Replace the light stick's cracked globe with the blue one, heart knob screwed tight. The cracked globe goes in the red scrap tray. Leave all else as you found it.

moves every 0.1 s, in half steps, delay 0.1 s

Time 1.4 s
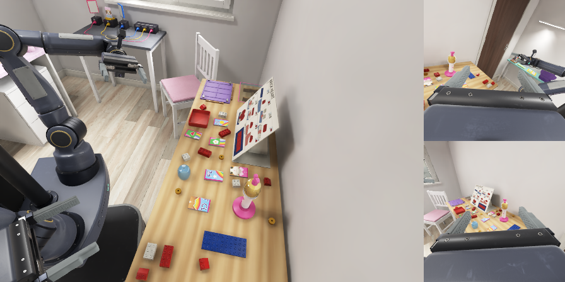C546 R452606290576507565565493424110e343585294 L441594401548507413417472452110e344578418

hold
R500496500 L500496500
R500486500e500488500 L500486500e500488500
R501474498e500472500 L500474500e500472500
R501464498e501462498 L501464498e500462500
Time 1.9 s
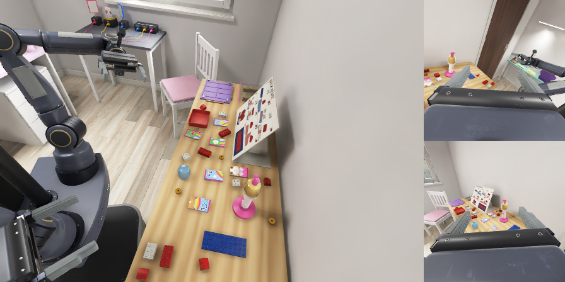C546 R452604290576507565565493424110e343584294 L441591401548507413417472452110e344577418

R500454500e499460502 L501454498e500460500
R500448500e498460503 L500448500e498460499
R498452499e499460502 L498452499e498460499
R500460500e500460500 L498458499e498460499
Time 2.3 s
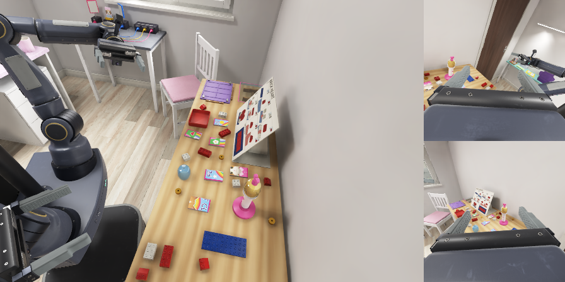C546 R452592290576507565565493424110e343573294 L441580401548507413417472452110e344567418

R500460500e500460500 L500460500e500460500
R500462500e501460498 L500462500e502460501
R500462500e501460498 L500462500e500460500
R501462498e501460498 L501462498e500460500
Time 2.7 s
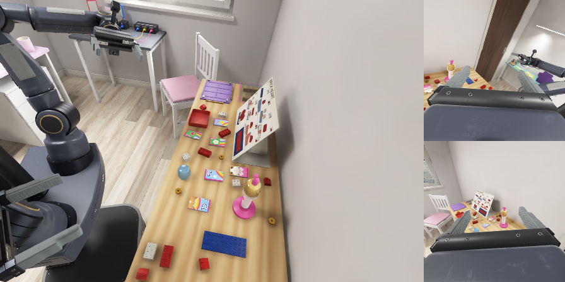C546 R452585290576507565565493424110e343567294 L441572401548507413417472452110e344560418

R501460498e500460500 L501460498e500460500
R500460500e500460500 L500460500e500460500
R500460500e500460500 L500460500e500460500
R500460500e500460500 L500460500e500460500
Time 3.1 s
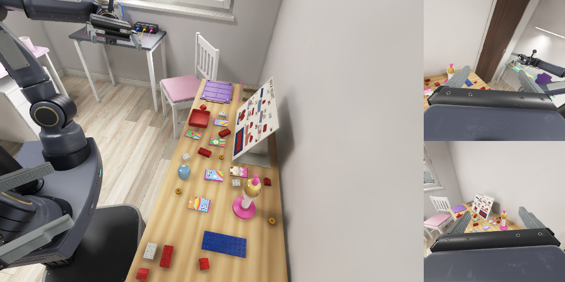C546 R452576290576507565565493424110e343558294 L441564401548507413417472452110e344551418

R500460500e500460500 L500460500e500460500
R498462499e500460500 L500462500e500460500
R498468499e501460498 L501468498e500460500
R501478498e502464497 L501478498e502464501
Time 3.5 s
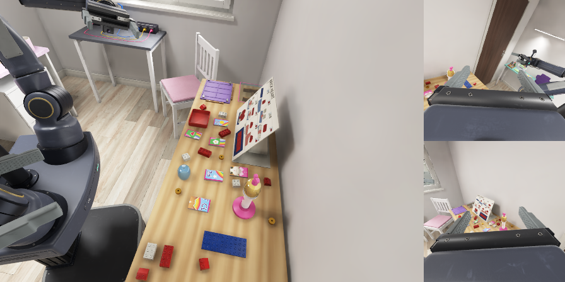C546 R452567290576507565565493424110e343549294 L441555401548507413417472452110e344542418

L500490500e500482500
hold
hold
hold
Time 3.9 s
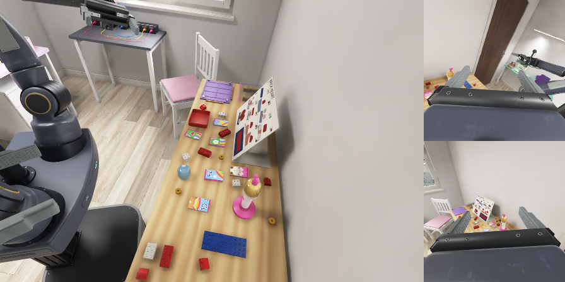C546 R452566290576507565565493424110e344544293 L441553401548507413417472452110e344538418

hold
R500498500
B504506500
B511516500
B519528499
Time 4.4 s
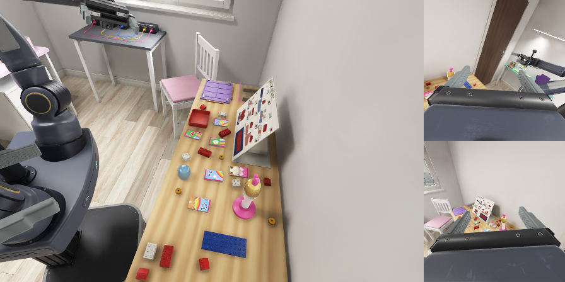C546 R453566292576507565565493424110e345544297 L442553403548507413417472452110e346538421

B525537499
B529544499
B532548498
B533548498
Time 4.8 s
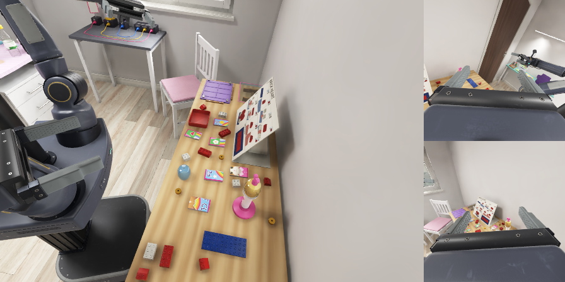C546 R462565314576507564565493424110e353544318 L452553425548507412417472452110e355538442

B530545499
L500498496 B526539499
B520530499
B513520499
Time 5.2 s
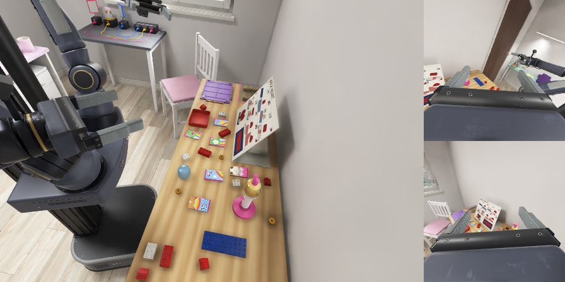C546 R469565332577507564564493424110e360544333 L460553443547507412417471453110e362538457

hold
hold
hold
hold
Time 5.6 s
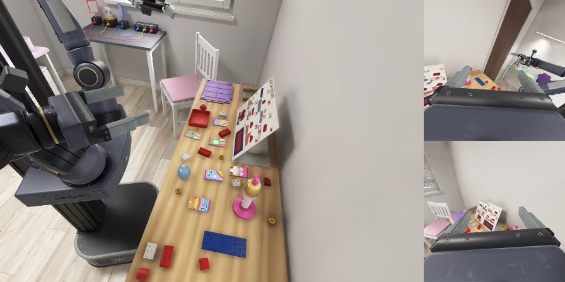C546 R470565334577507564564493424110e362544339 L461553445547507412416472453110e364538463

hold
hold
hold
R502500497 L502502497
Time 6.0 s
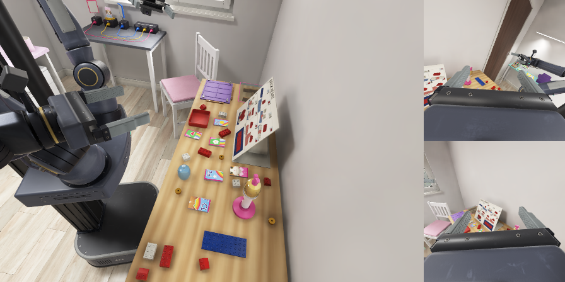C546 R471565335577507564564493424110e362544339 L461553446547507412417472453110e364538463

R512506489494500501500 L514514490503500499500
R524514478489500502500 L527530480504498500500
R537524465482498505500 L545550467504496500500
R548528455477498506500 L559564460507496500500
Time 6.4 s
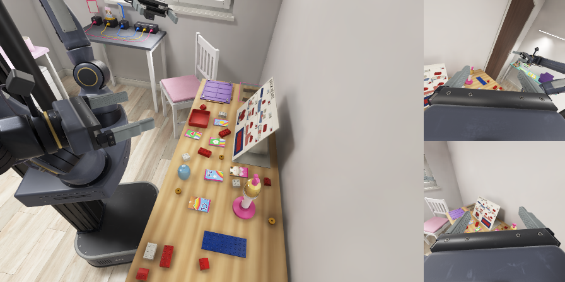C546 R474568331576512563565490424110e365542336 L465558443548508413417472451110e366537464

R558532447474496507500 L565572454510496499500
R559534445474496507500 L565572454510494499500
R559536443473496509500 L567572453510494499500
R560536441471496508500 L567574453509496501500
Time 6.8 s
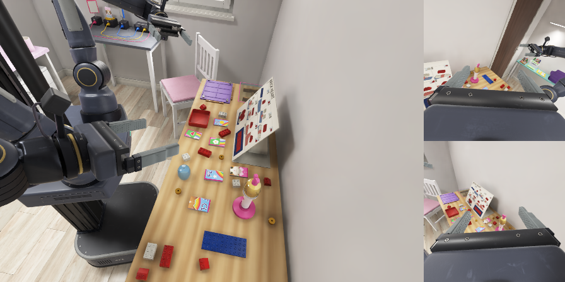C546 R487575320573528562568479430110e380536327 L480574433551514415419476447110e377535467

R560536444471494508500 L565574454507496500500
R561536447471494508500 L565572454508494498500
R562536449471492508500 L562572452510494499500
R564540456469490511494 L560574448510494499497
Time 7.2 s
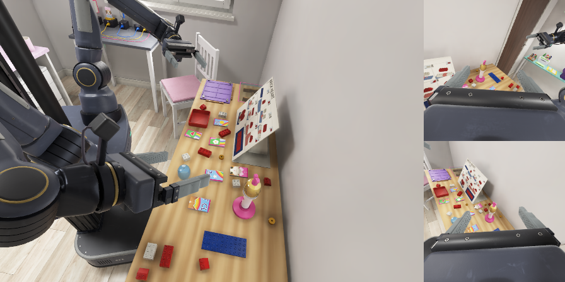C546 R500583307568546557573469439110e398533319 L494590422554519418420480443110e395535469

R567542467466490512500 L558572447510494499500
R567544477465488510488 L555572448510494499495
R568546491464484512500 L553574444508494498500
R566548509465484513480 L550572442507494500497
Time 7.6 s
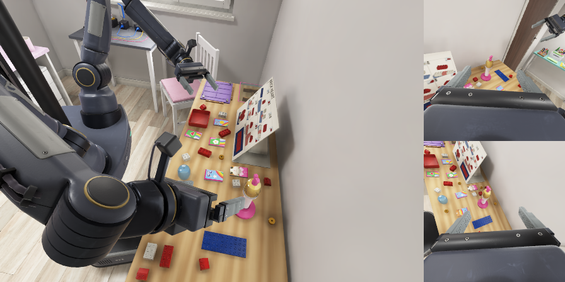C546 R518594300556568548583462459110e419535311 L509609408557526422423485438105e420539466

R562546526467484514500 L546572440509494501500
R554540538469482515475 L544570440508494498497
R549536549471482515500 L543568437508496498500e581536452
R546536558472484513492 L542570435510494499496
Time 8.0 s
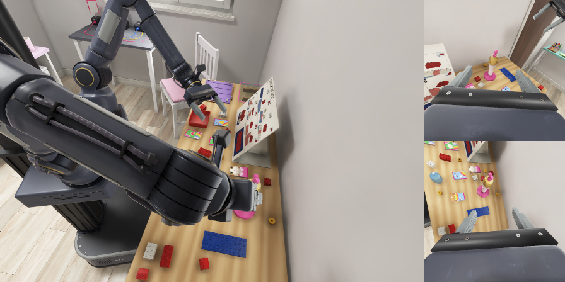C546 R530603307543582538590464477081e430538310 L518623396560530426425489435099e434545462

R540534564476484511500 L540570435508494498500
R535532571478484512491 L537572431508494498496
R534530569480484513500 L539570432508494498500
R533528567480484513492 L538568434508494498497
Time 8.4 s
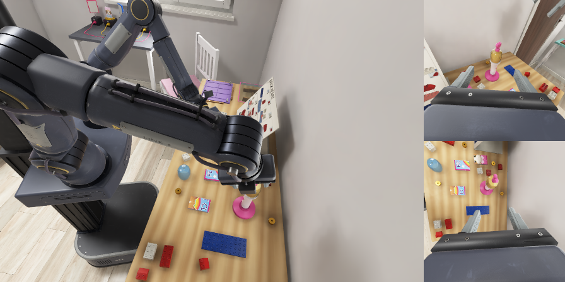C546 R539611321530592527595470495064e443541314 L527640381562535430427494432091e450554448

R534530569481484514500 L538570434508494498500
R535532571480484516493 L538572434507496500500
R532534564480484516500 L538574441507496500500
R531540563482486517497 L538580446506496499497
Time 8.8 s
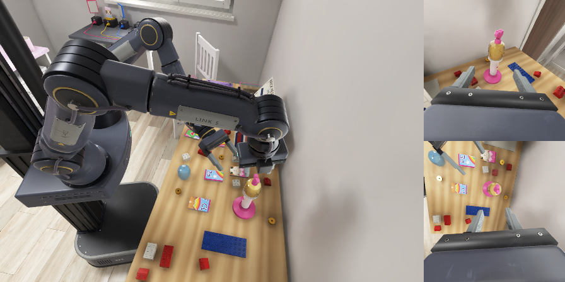C546 R548619337514598514598484513049e462549326 L537659365565540435429498429088e463570428

R527546551482490517500 L535580454
R521548537483494515500 L530576465501498498500
R513538525487496513500 L522560476
R506526513490498508500 L516538486
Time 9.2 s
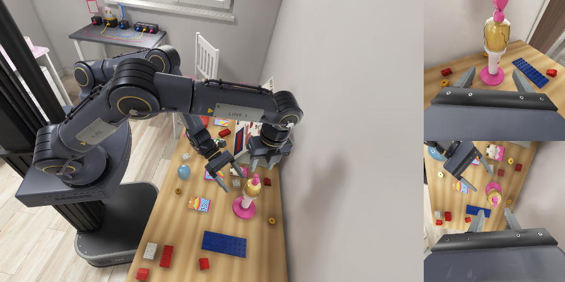C546 R553629345503600503598497519046e473558335 L543674356565541436430500428085e468584419

R500512507495500504500 L508516495
R498504503
hold
hold
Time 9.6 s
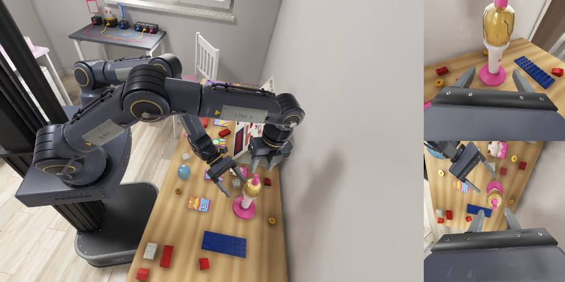C546 R554632346500600500598500519046e477562338 L545678355566541436430500428085e469590417

L497498501
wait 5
R496496502 L498496503
R495494504
L496496502
hold
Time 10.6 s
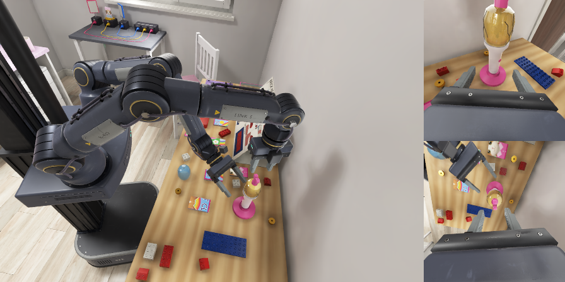C546 R554631346500600500598500519046e476562338 L545678355566540437431500428085e469589417

hold
R497518501500504500500 L508506491500500500494
R498540499500510500500 L521514478500500500485
R500554500 L532522469
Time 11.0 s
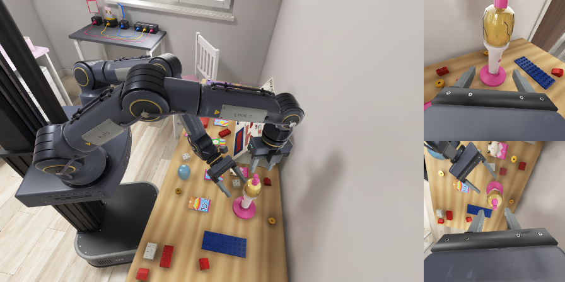C546 R554634346500600500599500517046e477563338 L546679354566541437430500428085e470593416

R499558502500504500500 L537526465500500500476
R496552502 L538526463
R497536501 L537524465500500500492
R497520501 L530520472
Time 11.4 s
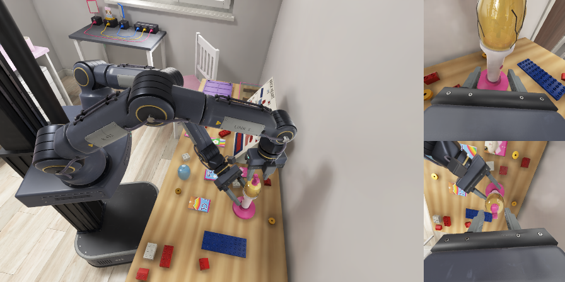C546 R554645346499600500599501514046e479565338 L554684346566541436430500428061e471602414

L520514480
L509506489
hold
hold
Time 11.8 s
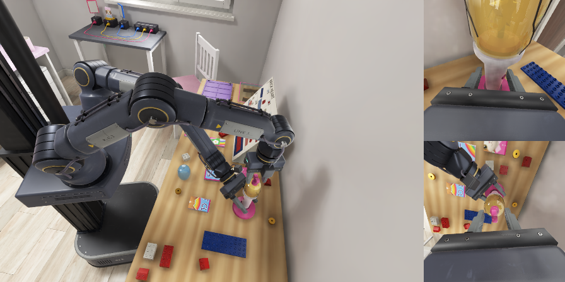C546 R554648346499600500599501514046e479566338 L559688341565541436430500428056e472612412

hold
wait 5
R497498501501500498484 L494498501500498500492
R499498502501500498460 L494498501500498500460
R499496502500500500460 L496496502500500500460
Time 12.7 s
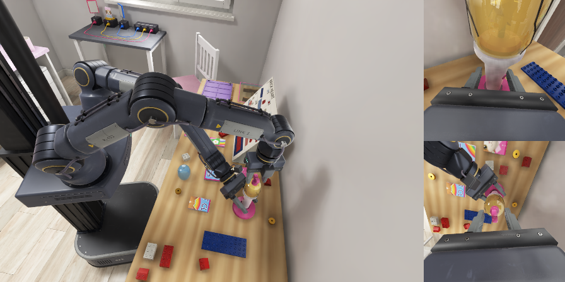C546 R554648346500600500599500514046e479566338 L559688341566541437431500428056e471612412

R498498503498500499460 L496496502500500500460
L496498502500500500460
R497498501500500500465 L496498500500500500461
hold
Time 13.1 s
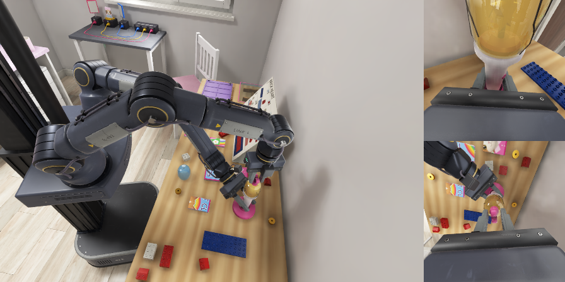C546 R554648346500600500599500514020e479565338 L559688341566541437431500428033e471612412

R497498501
hold
R497498501500498500500
R497498501500490500500
R497498501500476500500
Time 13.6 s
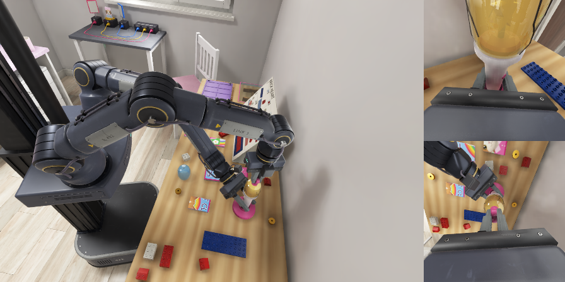C546 R554648346500600500599500515011e479566338 L559688341566541437431500427033e471612412

R499498502500456500500
R498498503500438500500
R496498502500416500500
R497498501500400500500
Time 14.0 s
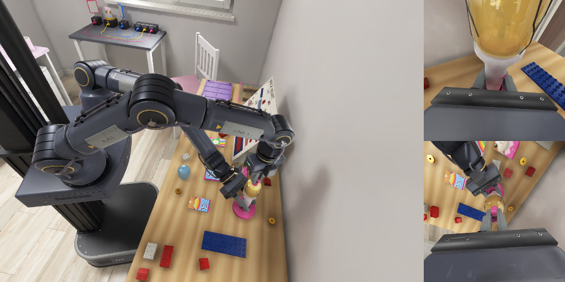C546 R554648346500600500590500543011e479566336 L559688341566541438431500427033e471612412

R497498501500394500500
R499498502500392500500
R499498502500394500500
R499498502500394500500
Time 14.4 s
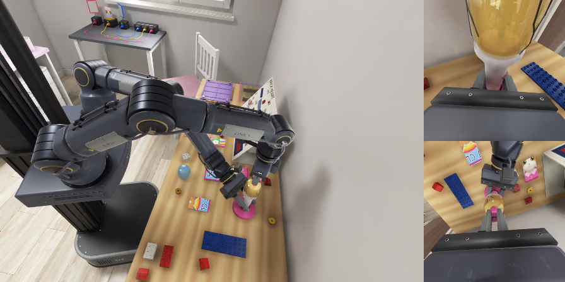C546 R554648346500600500534500594011e480567332 L559688341566541437431500427033e471612412

R498498503500394500500
R498498503500394500500e506516480
R498498503500394500500
R497498501500392500500
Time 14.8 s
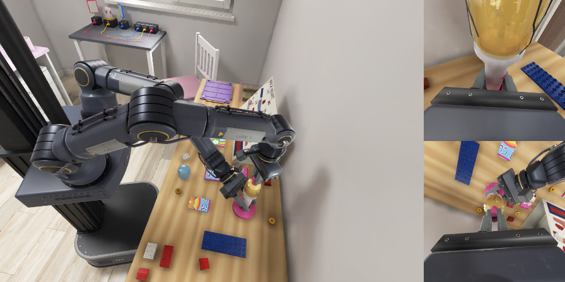C546 R554647346500600500447500585011e480569327 L559688341566541437431500427033e471612412

R498498503500392500500
R498498503500394500500
R498498503500394500500
R498498503501394498500
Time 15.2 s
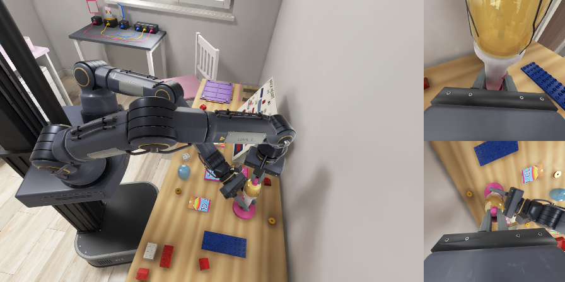C546 R554647346500600500405500530011e481571325 L559688341566541437431500428033e471612412

R496498502501394498500
R498498503500394500500
R498498503500394500500
R498498503500392500500
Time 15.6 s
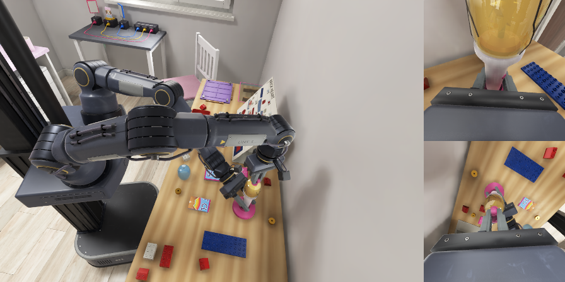C546 R554647346500600500412500452011e481573322 L559688341566541437431500428033e471612412

R496498502500392500500
R496498502500392500500
R496498502500392500500
R496498502502402501535e506520487
